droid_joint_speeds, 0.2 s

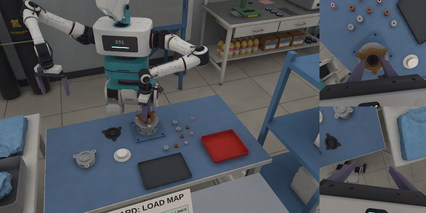R joints -26 130 23 115 -60 68 -144, 395 -321 226, 0 0 -100, 0 -100 0, 128. L joints 98 47 -107 117 90 -78 -25, 397 185 116, 0 0 -100, 100 -8 0, 57. Torso joints 388. Base. Camera 1463 395 1068, -77 -10 -63, -13 99 0

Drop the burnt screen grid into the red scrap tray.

[-0.01, 0.00, 0.00, 0.00, 0.00, -0.01, 0.00, 0.00, 0.28, 0.03, 0.09, 0.02, 0.31, -0.19, -0.06, 0.63, 0.002, 0.000, 0.000, 0.00]
